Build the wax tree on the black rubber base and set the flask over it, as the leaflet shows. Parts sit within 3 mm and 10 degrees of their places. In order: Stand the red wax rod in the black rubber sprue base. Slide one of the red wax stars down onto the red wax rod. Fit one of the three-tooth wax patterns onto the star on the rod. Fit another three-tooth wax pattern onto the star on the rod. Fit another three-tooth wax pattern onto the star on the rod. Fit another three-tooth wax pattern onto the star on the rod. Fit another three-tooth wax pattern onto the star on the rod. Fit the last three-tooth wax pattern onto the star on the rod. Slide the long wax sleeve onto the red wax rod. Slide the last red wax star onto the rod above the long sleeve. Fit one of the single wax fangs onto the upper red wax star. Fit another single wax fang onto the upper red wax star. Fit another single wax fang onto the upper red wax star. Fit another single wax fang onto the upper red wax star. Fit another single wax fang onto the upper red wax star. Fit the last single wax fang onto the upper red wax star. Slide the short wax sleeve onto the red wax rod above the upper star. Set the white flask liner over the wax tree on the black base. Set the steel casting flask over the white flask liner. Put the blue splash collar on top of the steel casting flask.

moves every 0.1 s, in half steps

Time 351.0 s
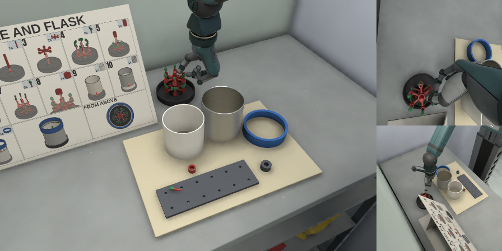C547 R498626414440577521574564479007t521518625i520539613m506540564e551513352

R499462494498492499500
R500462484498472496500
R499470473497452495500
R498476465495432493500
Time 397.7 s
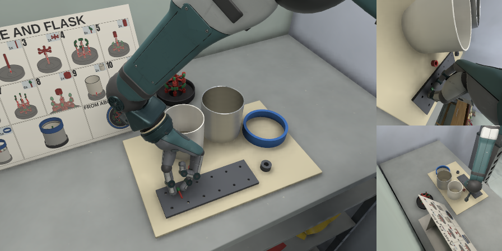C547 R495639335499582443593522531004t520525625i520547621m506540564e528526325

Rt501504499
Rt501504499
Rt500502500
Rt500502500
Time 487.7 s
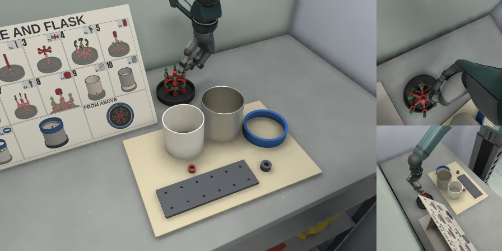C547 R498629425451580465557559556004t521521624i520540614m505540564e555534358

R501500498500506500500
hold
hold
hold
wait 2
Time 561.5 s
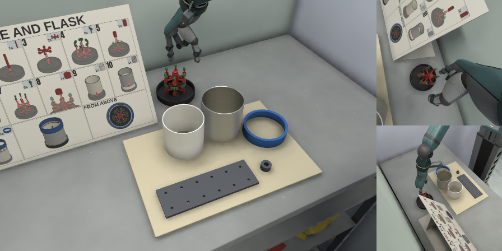C547 R499613417529595489425529560038t515520625i522605624m506541564e553508351

R561500444486558514500
R540512463490542510500
R522522479493524505500
R510520490496510502500
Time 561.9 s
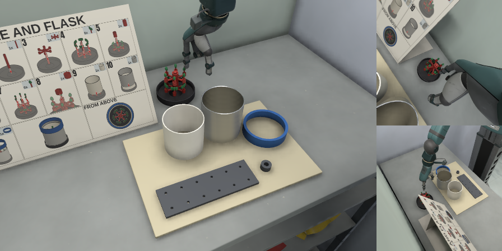C547 R506616409518596477441529576038t515520625i522606624m506541564e557498349

hold
hold
hold
R500508500
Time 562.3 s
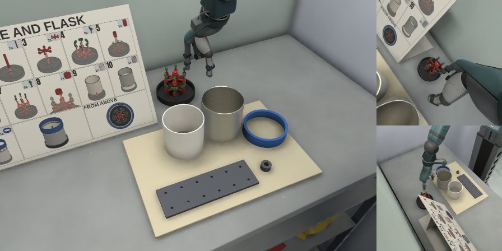C547 R506616409518596477442529576038t515520625i522606624m506541564e557498349

R500516500
R501518498
R501516498
R500512500
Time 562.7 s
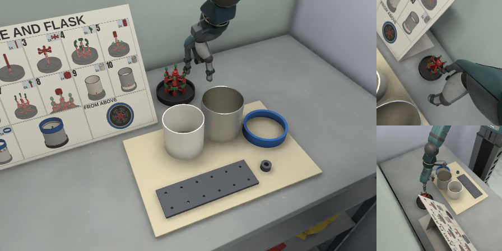C547 R507620409518596477442529576038t515520625i522606624m506541564e556501350

R500508500
R500506500
R500504500
hold
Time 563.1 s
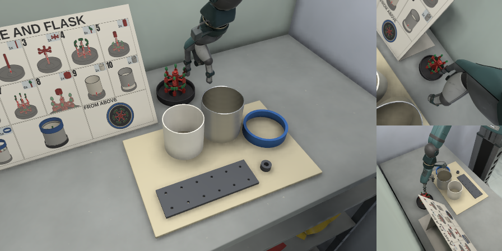C547 R507621409518596477442529576038t515520625i522606624m506541564e556502351

R497500500
hold
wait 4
R500500497
hold
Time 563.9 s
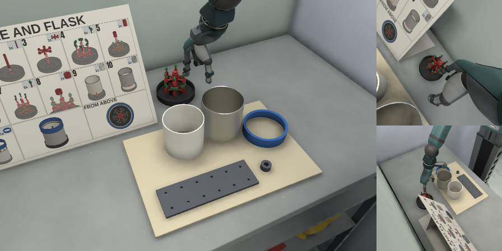C547 R506621408518596477442529576038t515520625i522606624m506541564e556502350

hold
hold
R501500498
hold
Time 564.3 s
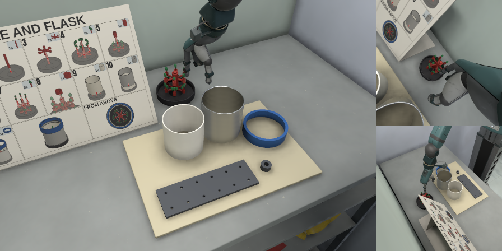C547 R506621408518596477442529576038t515520625i522606624m506541564e556502350

hold
hold
hold
hold
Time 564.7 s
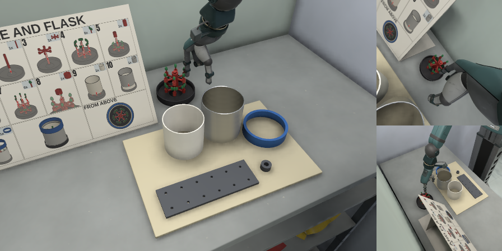C547 R506621408518596477442529576038t515520625i522606624m506541564e556501350

hold
hold
hold
hold
hold
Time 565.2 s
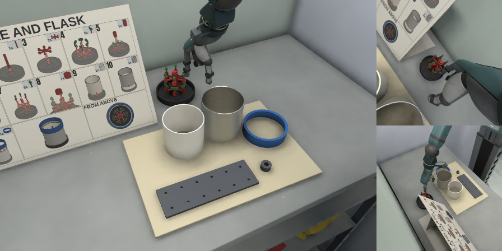C547 R506621408518596477442529576038t515520625i522606624m506541564e556502350

hold
R503498500
hold
R504498501
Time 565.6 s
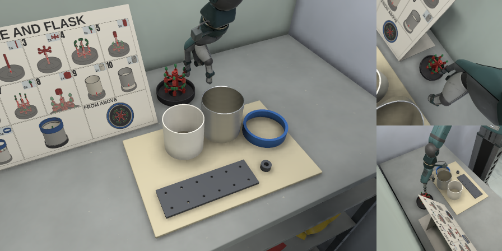C547 R507621408518596477442529576038t515520625i522606624m506541564e556501350

R504496501
R502490501
R502486501
R503484500
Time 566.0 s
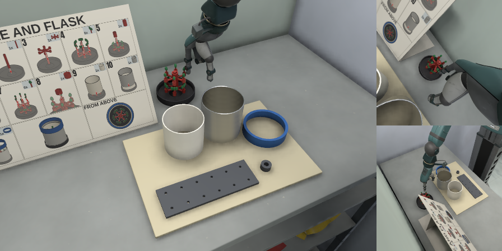C547 R507619408518596477442529576038t515520625i522606624m506541564e556500350

R503478500
R502470501
R499464502
R500466500
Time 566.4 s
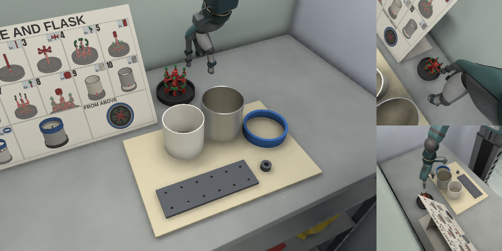C547 R507613408518596477442529576038t515520625i522606624m506541564e558496349

R500478500
R500492500
R500498500
hold
R499500502
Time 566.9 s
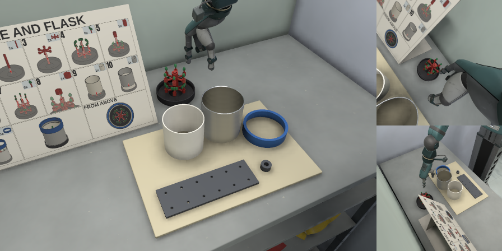C547 R507611408518596477442529576038t515520625i522606624m506541564e558494348

R487504513
R474508523
R463512532500498500500
R460512537
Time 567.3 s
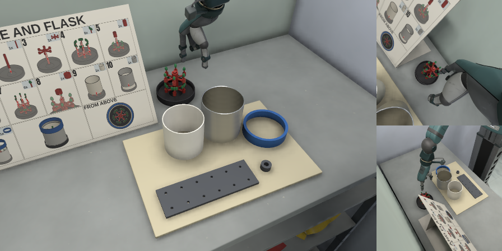C547 R503612413518596477441530576038t515520625i522606624m506541564e556500350

R460512537
R462514534
R475518524502498501500
R488520511
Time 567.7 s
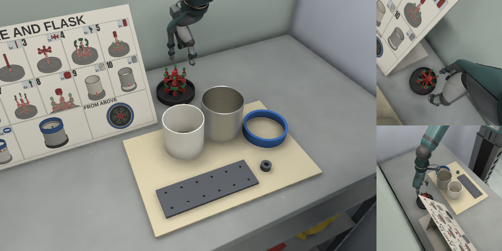C547 R495615419518596477441530575038t515520625i522606624m506541564e553511353

R495522503
R497520500
R500518500
R500512500
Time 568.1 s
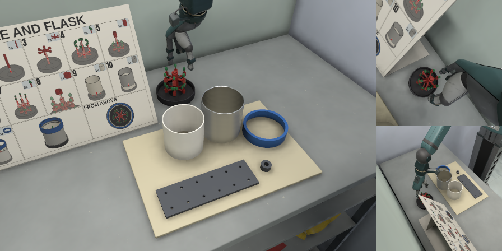C547 R495619420518596477440529575038t515520625i522606624m506541564e552515353

R503510500
R500508500
hold
R500502500
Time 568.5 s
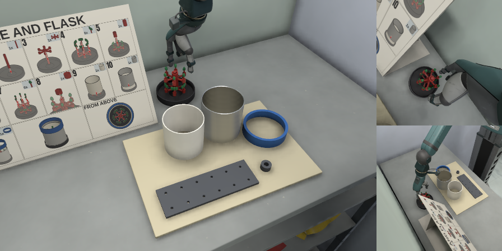C547 R495621420518596477440529575038t515520625i522606624m506541564e552516353

hold
hold
hold
R501500498
R504500498
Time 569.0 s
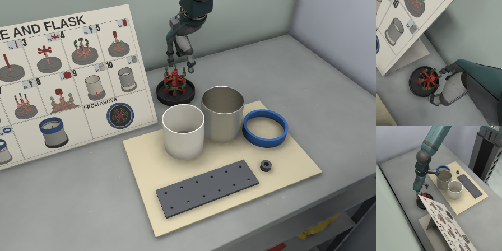C547 R495621420518596477440529575038t515520625i522606624m506541564e552516353

R504498498
R504500498
R504500498
hold
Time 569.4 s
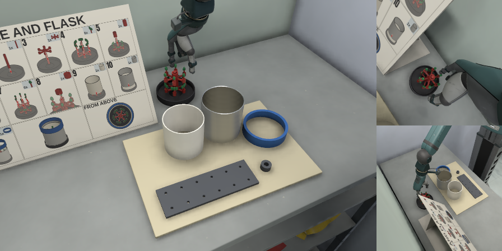C547 R496621419518596478440529575038t515520625i522606624m506541564e553515353

hold
hold
hold
hold
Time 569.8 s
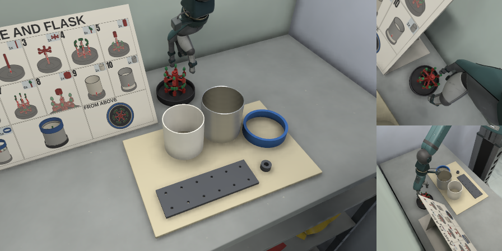C547 R496621419518596478440529575038t515520625i522606624m506541564e553515353

hold
hold
hold
hold
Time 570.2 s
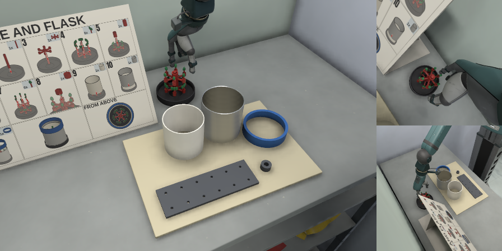C547 R496621419518596478440529575038t515520625i522606624m506541564e553515353

R502500501
R502500501500502500500
R502500501
hold
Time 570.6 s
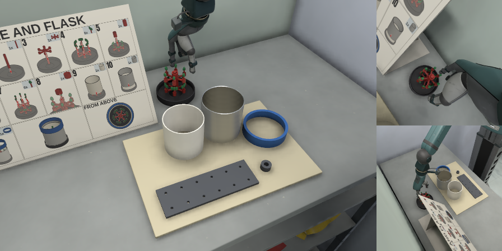C547 R496621420518596477441529575038t515520625i522606624m506541564e553515353

hold
hold
hold
hold
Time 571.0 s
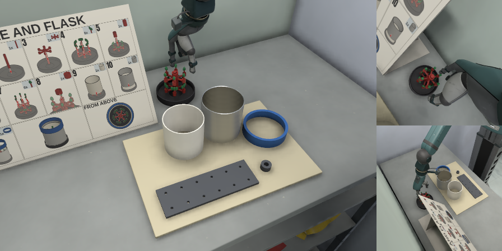C547 R496621420518596477441529575038t515520625i522606624m506541564e553515353

hold
hold
hold
hold
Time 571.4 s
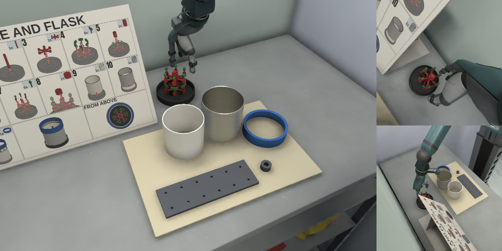C547 R496621420518596477441529575038t515520625i522606624m506541564e553515353

hold
R503500500
hold
R502500501
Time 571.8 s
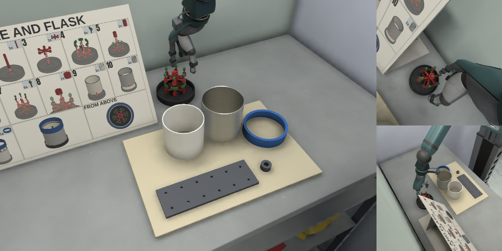C547 R496621420518596477441529575038t515520625i522606624m506541564e553515353

hold
R502500501
R502500501
hold
